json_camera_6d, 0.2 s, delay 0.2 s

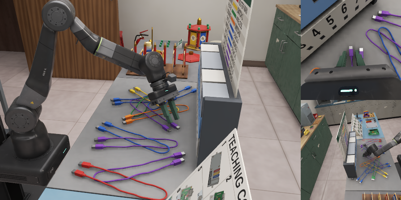R 85 69 1030, 37 93 5, -74 32 -60, 27. Base. Camera 591, 0 -88 -48
{"arm": {"position": [0.085, 0.069, 1.030], "rotation": [0.570, -0.182, -0.801, -0.736, 0.322, -0.596], "gripper": 0.027}, "base": [0.000, 0.000, 0.000]}

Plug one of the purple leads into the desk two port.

{"arm": {"position": [0.087, 0.087, 1.036], "rotation": [0.562, -0.202, -0.802, -0.732, 0.329, -0.596], "gripper": 0.000}, "base": [0.000, 0.000, 0.000]}
